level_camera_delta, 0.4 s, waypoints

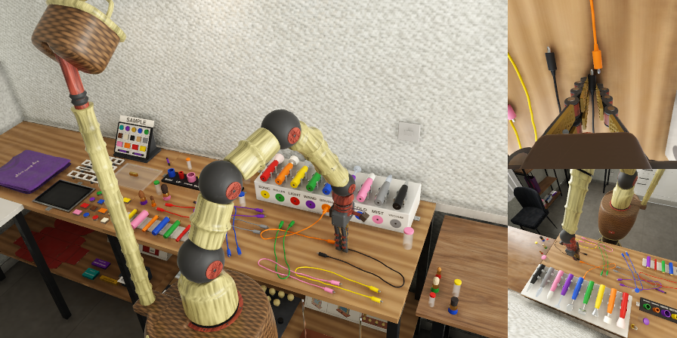R 186 1296 1343, -1 100 0, 53 1 85, 12. Base. Camera 1319, -6 57 82, 99 11 0

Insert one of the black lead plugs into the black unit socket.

R501429501500539500488 B500500500
